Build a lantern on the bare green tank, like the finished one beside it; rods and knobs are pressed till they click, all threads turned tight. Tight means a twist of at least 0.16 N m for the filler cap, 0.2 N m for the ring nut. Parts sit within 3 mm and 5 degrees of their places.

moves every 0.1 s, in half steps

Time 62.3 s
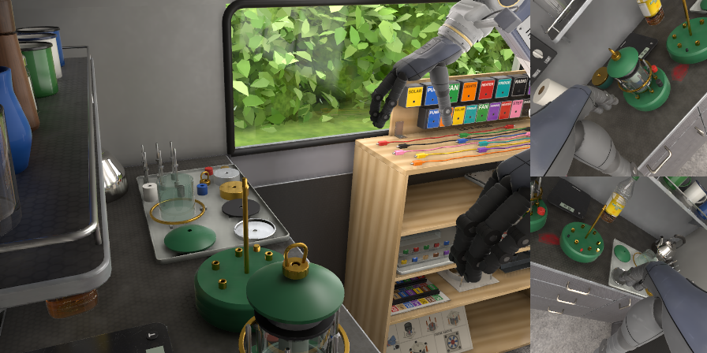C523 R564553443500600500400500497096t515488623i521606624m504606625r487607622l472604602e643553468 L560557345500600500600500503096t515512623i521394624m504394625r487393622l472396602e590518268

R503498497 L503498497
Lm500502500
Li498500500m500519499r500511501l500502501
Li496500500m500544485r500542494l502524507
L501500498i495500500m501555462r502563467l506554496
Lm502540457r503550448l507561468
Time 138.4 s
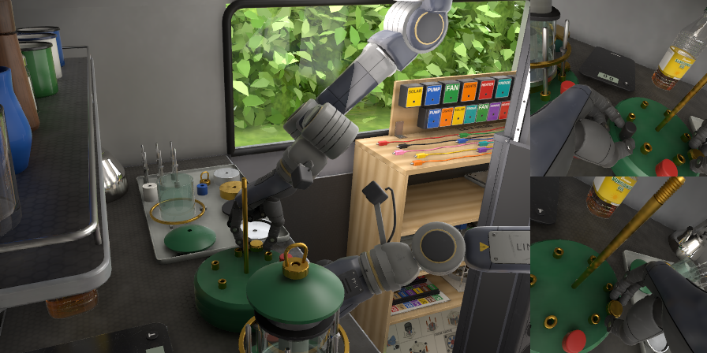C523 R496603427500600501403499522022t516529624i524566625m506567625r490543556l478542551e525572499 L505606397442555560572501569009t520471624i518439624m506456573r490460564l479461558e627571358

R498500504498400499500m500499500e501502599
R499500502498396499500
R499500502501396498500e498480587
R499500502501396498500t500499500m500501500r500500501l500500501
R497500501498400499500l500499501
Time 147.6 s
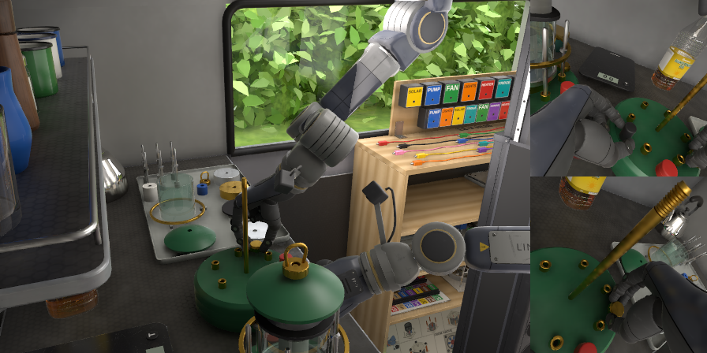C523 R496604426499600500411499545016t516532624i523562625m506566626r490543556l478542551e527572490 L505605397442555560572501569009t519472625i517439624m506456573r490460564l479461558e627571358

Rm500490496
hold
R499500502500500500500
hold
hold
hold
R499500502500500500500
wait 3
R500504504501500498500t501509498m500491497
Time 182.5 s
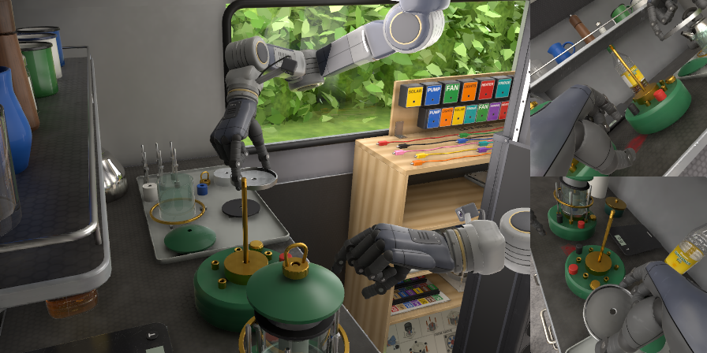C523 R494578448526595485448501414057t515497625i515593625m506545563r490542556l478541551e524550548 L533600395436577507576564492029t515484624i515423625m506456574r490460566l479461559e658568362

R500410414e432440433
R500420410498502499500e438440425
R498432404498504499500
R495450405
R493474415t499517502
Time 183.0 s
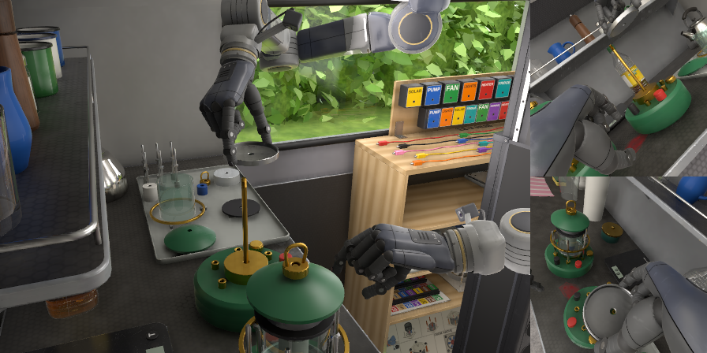C523 R494558422527595484446501416057t516497624i515594625m506545563r490543556l478542551e508535526 L533599395436577507576564492029t515484624i515423625m506456574r490460566l479461559e658568362

R491498434
R490516456
R494520475e497502479
R499512493
R500502500
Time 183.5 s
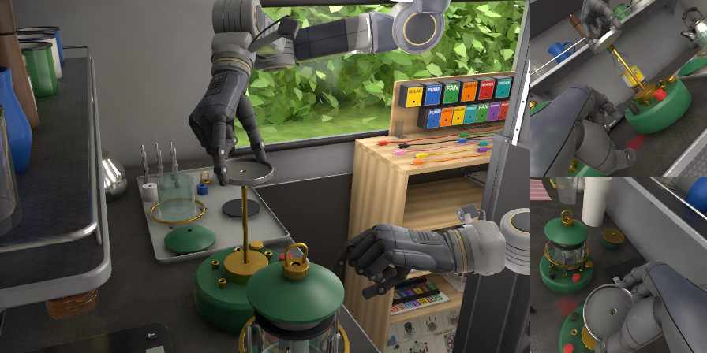C523 R491560411527595484446501416057t515496625i515593625m506545563r490543556l478542551e506534516 L533600395436577507576564492029t515484624i515423625m506456574r490460566l479461559e658568362

hold
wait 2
R503500503
R503504503498500499500
R501508503
R501512503
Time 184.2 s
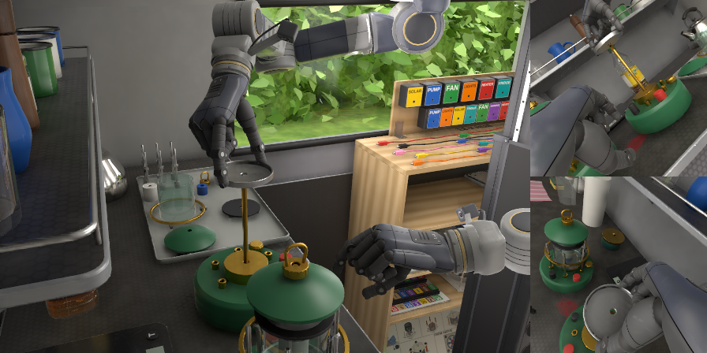C523 R491561411527595483446500416057t515496625i515593625m506545563r490543556l478542551e506535516 L533599395436577507576564492029t515484624i515423625m506456574r490460566l479461559e658568362

R501520503
R502550501
R502582501e513544506
R501596503e515548505
R501598503e518550504
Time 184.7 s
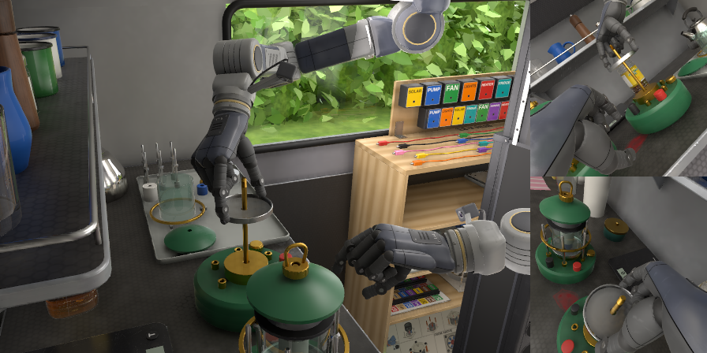C523 R491576411527595483446500416057t515496625i515593625m506545563r490543556l478542551e509544518 L533599395436577507576564492029t515484624i515423625m506456574r490460566l479461559e658568362

R502596501e519548502
R502590501e518544499
R501562503
R501530503t501517501
R501510503
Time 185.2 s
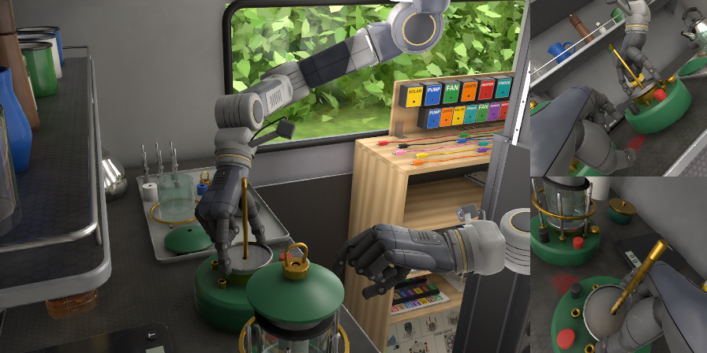C523 R491598411527595483446500416057t515496625i515593625m506545563r490543556l478542551e513554518 L533599395436577507576564492029t515484624i515423625m506456574r490460566l479461559e658568362

R502504501
hold
hold
R501498503500498500500t501512501i501487501
Rt500504501i500496501
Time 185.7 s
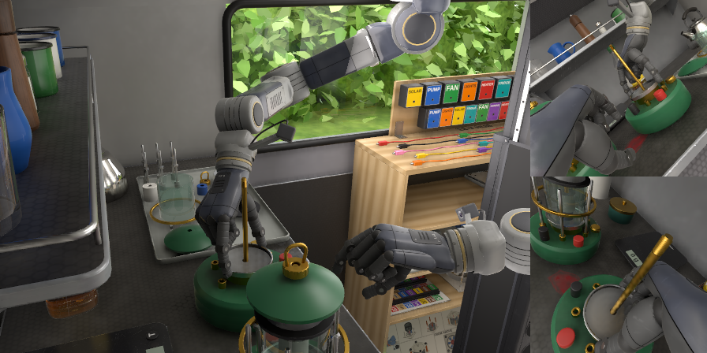C523 R491599411527595483447500416058t516496624i515593625m506545563r490543556l478542551e513554518 L533599395436577507576564492029t515484624i515423625m506456574r490460566l479461559e658568362

Rt500499500i500501500
R502496501499502502500t500498500i500502500
R502490501t500497500i500503500
R502484501500502500500t500496500i500504500
R502476501t500496499i500507499m500499505r500498503l501498503
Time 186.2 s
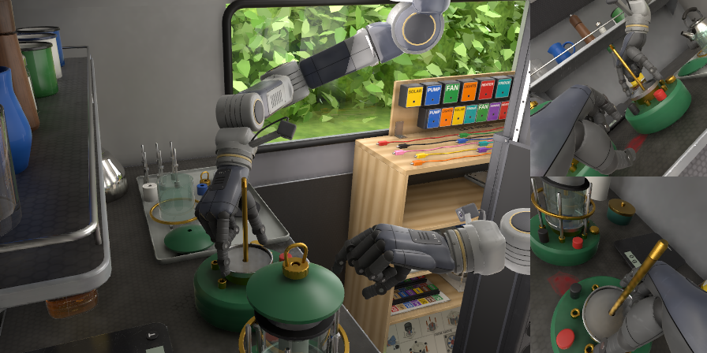C523 R491597411526595482446500416064t516492624i515598625m506545563r490543556l478542551e513554518 L533599395436577507576564492029t515484624i515423625m506456574r490460566l479461559e658568362

R504472502t499499499m500498507r500497504l500499503
R504480502t499500500m500499507r500498506l501498505
Rm500500506l500499503
hold
Rm500501503r500500502l500500502
